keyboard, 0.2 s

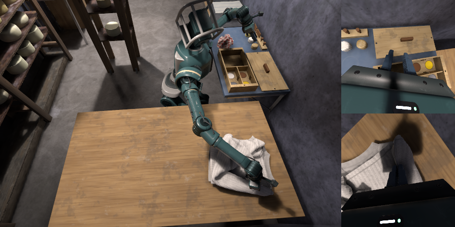R 440 1001 163, 41 90 -16, -36 0 -93, 4. L 565 764 1073, 63 76 -18, -28 0 -96, 26. Base. Camera 1060, -2 85 52, 100 3 0

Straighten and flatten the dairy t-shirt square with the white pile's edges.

R> a1 r1 s1 x4
